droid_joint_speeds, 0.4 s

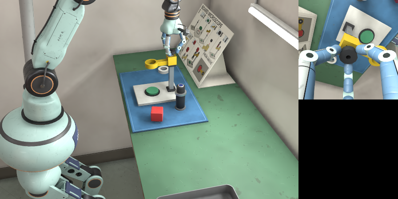R joints -9 19 79 -1 73 -164, 513 82 226, 0 1 -100, -99 12 0, 32, tips 0 -23 147, 21 12 147, -22 13 147. Torso joints 249. Base. Camera 160 -1113 852, 16 80 -58, 97 -22 -3

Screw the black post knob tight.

[0.00, 0.00, 0.01, 0.00, -0.02, 1.16, 0.91, 0.000, 0.018, -0.010, -0.021, -0.012, -0.010, 0.022, -0.014, -0.011, 0.000, 0.000, 0.000, 0.000]
